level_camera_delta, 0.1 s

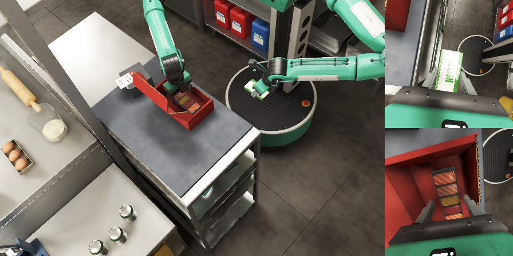R -216 1217 895, 2 100 1, 75 -2 66, 74. L 111 1196 881, -28 91 30, 72 -1 69, 54. Base. Camera 2161, -12 85 51, 99 14 0

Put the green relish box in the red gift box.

R482448509500515494500 L471481500500500500496
